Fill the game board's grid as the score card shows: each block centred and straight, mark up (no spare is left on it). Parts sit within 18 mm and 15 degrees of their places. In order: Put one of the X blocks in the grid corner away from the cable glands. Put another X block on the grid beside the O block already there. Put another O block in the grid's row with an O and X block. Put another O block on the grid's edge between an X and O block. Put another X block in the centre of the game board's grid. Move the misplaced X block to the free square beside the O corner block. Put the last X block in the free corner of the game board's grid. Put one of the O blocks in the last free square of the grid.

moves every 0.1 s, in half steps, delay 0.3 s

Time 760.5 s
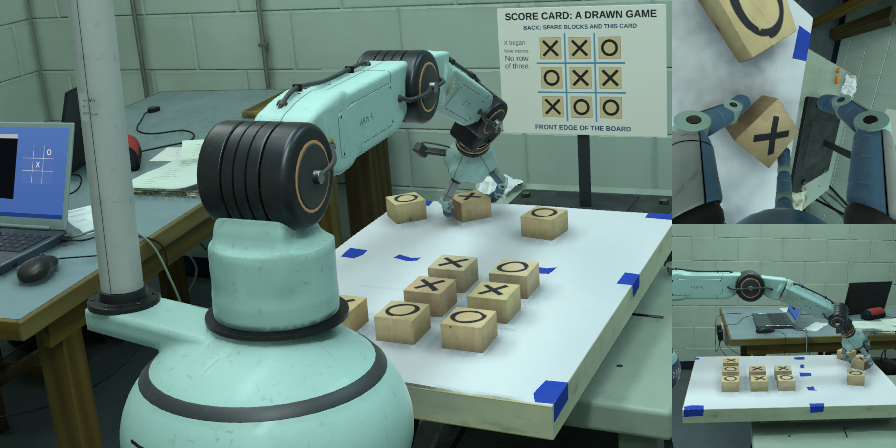C518 R550649754493577564568457559084t500450647i543525647m456525647e518575639

Rt500504498i496498498m506495498
Rt500509497i493496497m512490496
Rt500512497i490494496m515489496
R500498500t500512497m513489496
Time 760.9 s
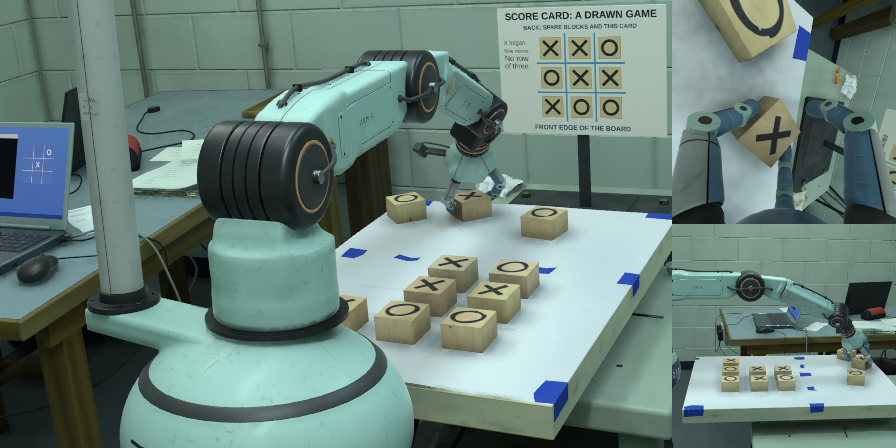C518 R550649754493577564568457559064t500460648i531518647m463523647e518575639

R500488500t500514497i494496498m512487496
R500474496500498500500i497498500m511486497
R489464479500490500500m510485496
R478458456498484499500
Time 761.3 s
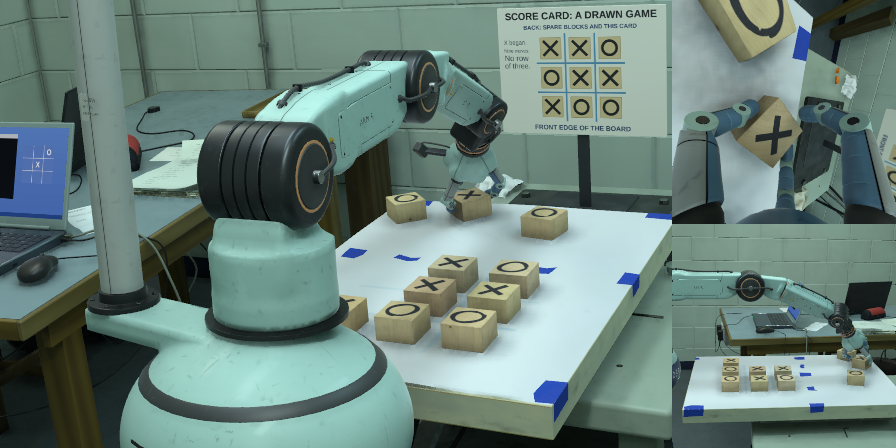C518 R550649754493577564568457559055t500460646i523513643m467523646e518575639

R467464432498480499500
R458474416499474502500m510483496
R456484411499472502500
R455488409497472501500
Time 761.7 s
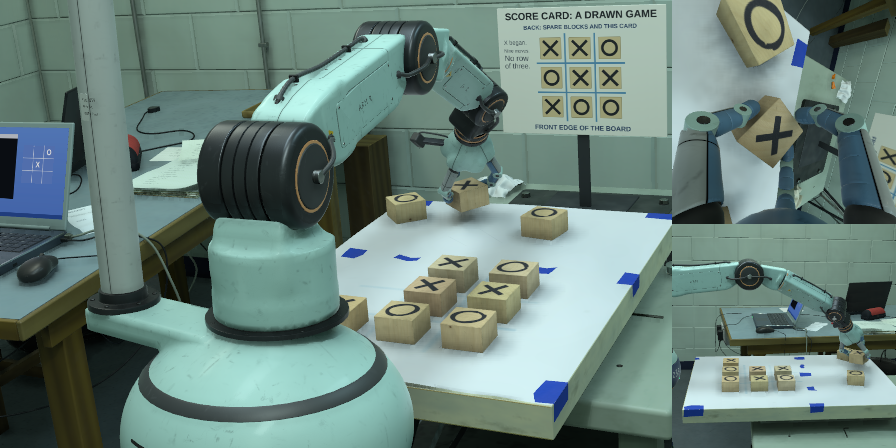C518 R548642749489577563564457563052t500461646i520511643m467524646e519562637

R453494408497474501500
R452498405497472501500
R453500408497472501500
R452500410497472501500
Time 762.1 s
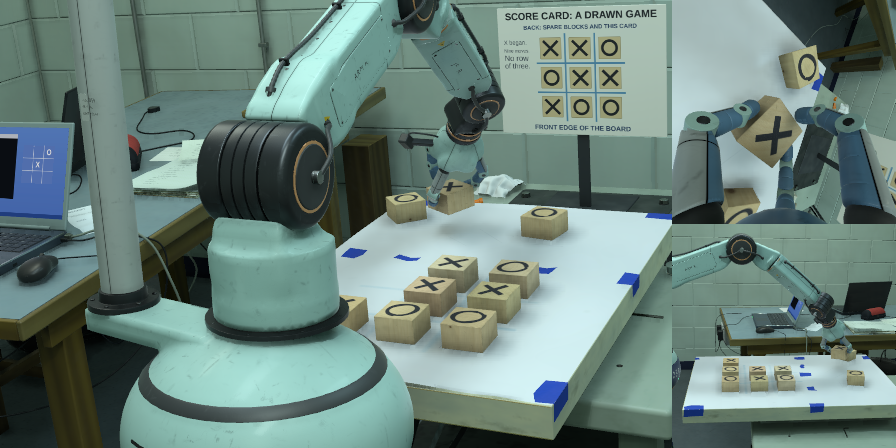C518 R538638730477576560551457574052t500461647i520511643m467523646e519541630

R451500407497472501500
R452500410497472501500m509483496
R454500411497472501500
R455500413499474502500
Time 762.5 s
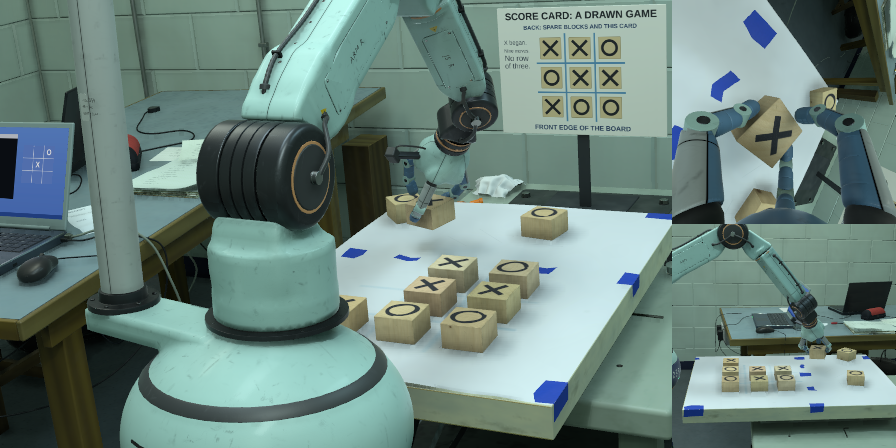C518 R527638710466577554535457583052t500461647i520511643m467523646e518528623

R459502421499476502500
R466500436497480501500
R476500455498486499500
R485502471498490499500
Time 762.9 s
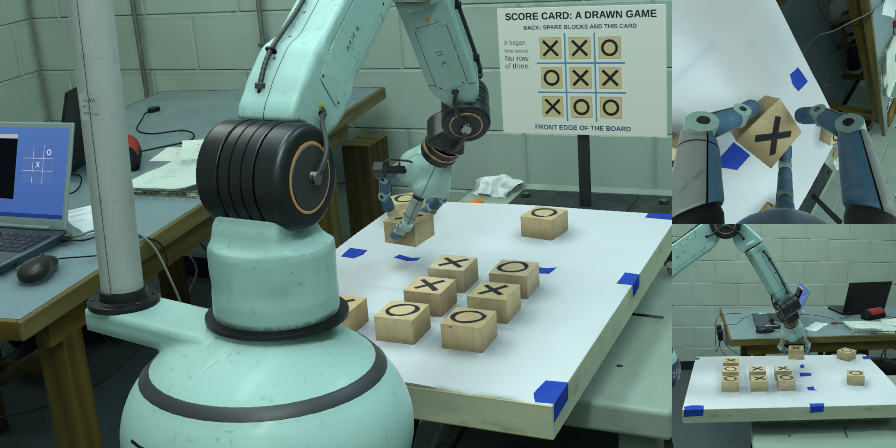C518 R516638690456577547518457588053t500461647i520511643m465522646e517520617

R494500487
R499500497499498502500
hold
R500500500
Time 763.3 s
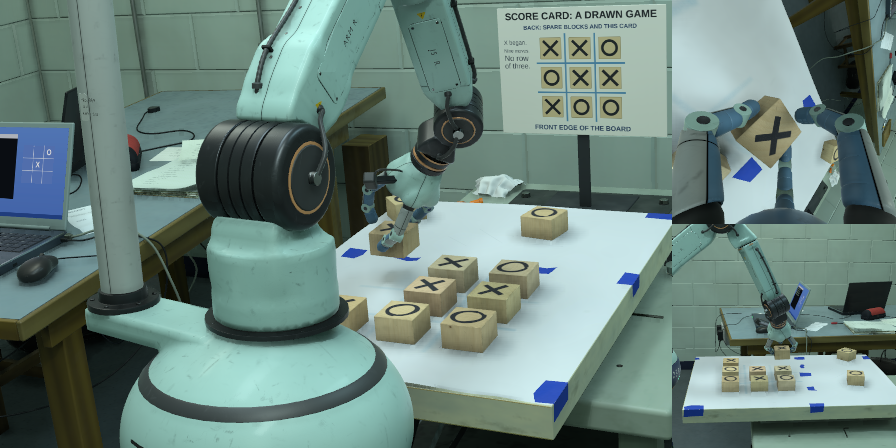C518 R510638679451577541509457590053t500461647i520511643m465522646e516517614

R500500500
R501508498
R501518498
R499532497
